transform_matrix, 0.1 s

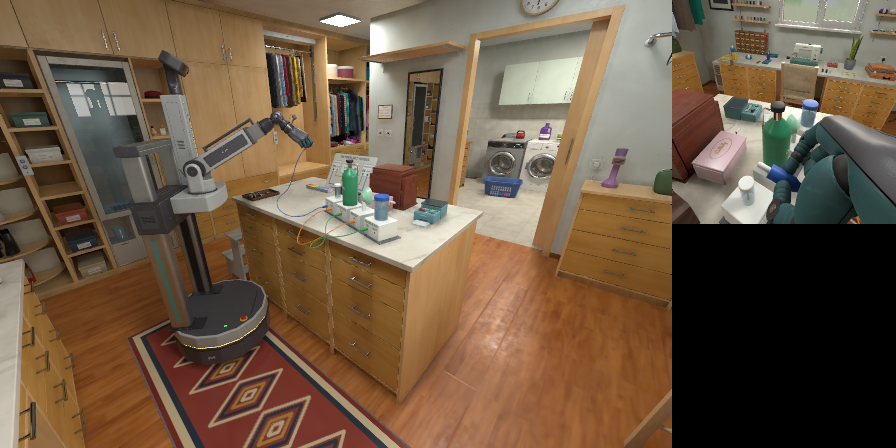R 682 4 1278, 44 34 -83, 61 -80 -1, 0, tips 18 37 104, 19 59 103, 7 33 70, -8 29 64, -17 31 56. Base. Camera 686 -1610 1475, 7 92 -39, 100 -9 -3
matrix: 0.666 0.605 0.436 0.682 0.500 -0.796 0.340 0.004 0.553 -0.008 -0.833 1.278; gripper: 0.000; thumb: 0.018 0.037 0.104; index: 0.019 0.059 0.103; middle: 0.007 0.033 0.070; ring: -0.008 0.029 0.064; little: -0.017 0.031 0.056
base: 0.000 0.000 0.000

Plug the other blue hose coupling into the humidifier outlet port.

matrix: 0.680 0.563 0.469 0.689 0.462 -0.827 0.322 -0.043 0.569 -0.002 -0.822 1.274; thumb: 0.022 0.064 0.079; index: 0.024 0.037 0.086; ring: -0.009 0.029 0.063; little: -0.017 0.031 0.057
